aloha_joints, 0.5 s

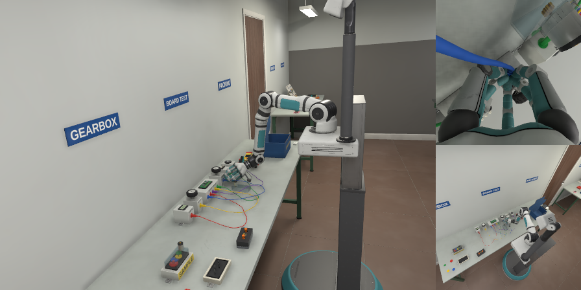R joints 21 75 96 -59 -59 17, 669 -41 46, 75 49 -44, 45 11 89, 5, tips 0 -15 144, 15 2 144, 4 7 141, -7 6 142, -5 -5 141. Torso joints 833. Base. Camera -59 1758 843, 38 -88 -28, -93 -37 -8
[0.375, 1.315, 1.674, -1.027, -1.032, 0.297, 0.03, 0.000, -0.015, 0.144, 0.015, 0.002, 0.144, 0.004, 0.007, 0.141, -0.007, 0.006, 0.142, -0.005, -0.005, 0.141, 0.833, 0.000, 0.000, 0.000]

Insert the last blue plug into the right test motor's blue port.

[0.369, 1.290, 1.707, -1.024, -0.993, 0.338, 0.06, 0.000, -0.017, 0.144, 0.017, 0.001, 0.144, 0.005, 0.009, 0.141, -0.008, 0.008, 0.142, -0.007, -0.005, 0.140, 0.833, 0.000, 0.000, 0.000]
